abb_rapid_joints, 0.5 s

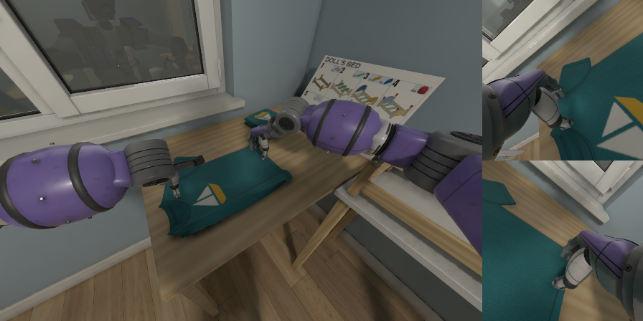R joints 108 46 -79 89 62 -55 28, 646 -172 802, 2 1 -100, 94 34 2, 50, tips 15 15 125, 21 79 125, 4 80 125, -12 80 122. L joints 111 40 -87 117 39 -94 96, 539 119 803, 2 1 -100, -94 -34 -3, 50, tips 15 -14 125, 21 -79 125, 4 -80 125, -13 -80 122. Torso joints 299. Base. Head -12 42. Camera 201 -17 1187, 72 -15 -67, -20 -98 0
T_ROB_R: MoveAbsJ [108.2,45.7,-78.7,89.3,61.6,-54.7,28.4], vmax, fine, tool0;
T_ROB_R: g_MoveTo 49.9;
T_ROB_R: Set_thumb [15.1,14.5,124.6];
T_ROB_R: Set_index [21.3,79.2,125.2];
T_ROB_R: Set_middle [3.5,79.7,125.1];
T_ROB_R: Set_ring [-12.3,79.6,121.8];
T_ROB_L: MoveAbsJ [110.7,39.8,-87.3,117.0,39.4,-93.6,95.8], vmax, fine, tool0;
T_ROB_L: g_MoveTo 49.7;
T_ROB_L: Set_thumb [14.9,-14.4,124.5];
T_ROB_L: Set_index [20.6,-78.7,125.1];
T_ROB_L: Set_middle [3.8,-79.5,125.2];
T_ROB_L: Set_ring [-12.6,-79.8,121.7];
Set_torso [299.3];
Set_base [0.0,0.0,0.0];
Set_head [-11.5,42.4];

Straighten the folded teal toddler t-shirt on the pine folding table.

T_ROB_R: MoveAbsJ [107.4,45.4,-78.9,88.8,60.9,-53.9,28.5], vmax, fine, tool0;
T_ROB_R: g_MoveTo 50.1;
T_ROB_R: Set_thumb [15.2,14.3,124.5];
T_ROB_R: Set_index [21.3,79.4,125.2];
T_ROB_R: Set_ring [-12.2,79.8,121.8];
T_ROB_L: MoveAbsJ [109.8,39.5,-87.8,116.5,38.5,-93.0,96.0], vmax, fine, tool0;
T_ROB_L: g_MoveTo 49.9;
T_ROB_L: Set_thumb [14.9,-14.2,124.5];
T_ROB_L: Set_index [20.5,-78.9,125.1];
T_ROB_L: Set_middle [3.9,-79.6,125.1];
T_ROB_L: Set_ring [-12.6,-80.0,121.7];
Set_base [0.1,0.2,0.0];
